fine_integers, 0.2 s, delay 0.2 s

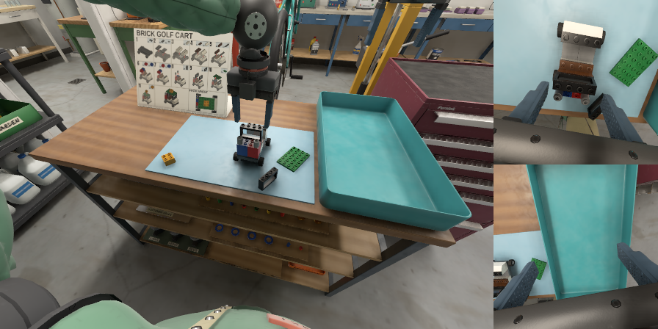R 735 -305 297, 0 0 -100, 0 -100 0, 110. L 564 42 147, 0 0 -100, -24 -97 0, 73. Camera 141 7 416, 69 8 -72, 11 -99 0
73485,-30469,29746,31412,-6,-28,11000,56443,4151,14652,-31157,3823,1,7286

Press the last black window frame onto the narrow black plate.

73615,-30442,29660,31414,-2,-42,11000,54072,2677,15295,-29223,11442,24,8541
